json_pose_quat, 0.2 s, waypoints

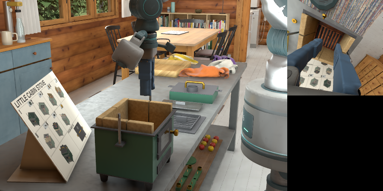R 530 259 292, 0 -1 -100, 15 99 -1, 36. Base. Camera 479 1291 590, 5 -96 -29, -100 -5 0
{"arm": {"position": [0.530, 0.259, 0.292], "rotation": [0.002, -0.075, -0.997, 0.003], "gripper": 0.036}, "base": [0.000, 0.000, 0.000]}

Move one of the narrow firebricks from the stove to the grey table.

{"arm": {"position": [0.543, 0.316, 0.281], "rotation": [-0.002, -0.129, -0.992, 0.000]}}
